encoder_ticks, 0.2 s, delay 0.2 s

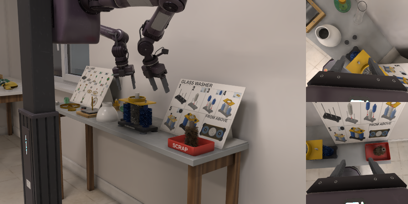R joints 89 72 -122 137 -49 -44 -40, 366 -230 996, 43 0 -90, 1 -100 0, 71. L joints 75 42 -101 108 -68 -31 13, 450 155 951, 25 4 -97, 64 -76 13, 71. Torso joints 874. Base. Camera -641 -1403 1221, 62 76 -18, 77 -63 1
3066,2863,661,3606,1489,1543,1593,71,2902,2524,901,3275,1270,1692,2199,71,874,0,0,2048

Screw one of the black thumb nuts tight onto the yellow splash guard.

3066,2864,661,3607,1489,1543,1593,71,2890,2539,929,3220,1245,1756,2322,62,874,0,0,2048
